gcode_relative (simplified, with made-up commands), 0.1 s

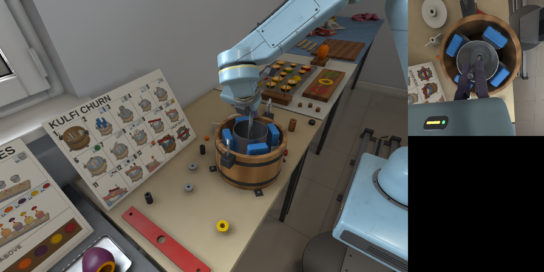R 480 146 214, 1 -50 -87, -100 -1 0, 9. Base. Camera 241 643 564, 52 -59 -62, -78 -62 -6

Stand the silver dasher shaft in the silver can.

G91 G1 X0.2 Y0.4 Z-5.0 A0.0 B0.0 C0.0 S0.0
